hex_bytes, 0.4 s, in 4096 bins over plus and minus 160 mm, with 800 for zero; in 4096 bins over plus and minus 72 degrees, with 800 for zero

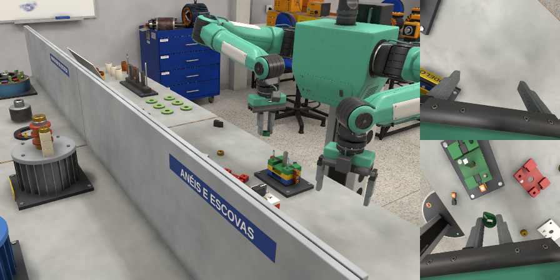R 182 484 1176, 1 100 0, -95 1 -31, 23. L 337 519 851, 0 100 0, 82 0 -58, 110. Base. Camera 622, 0 40 91, 100 -1 0

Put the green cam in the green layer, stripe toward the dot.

C5675B7AD8078054EDFFF800800800800800800000800800800
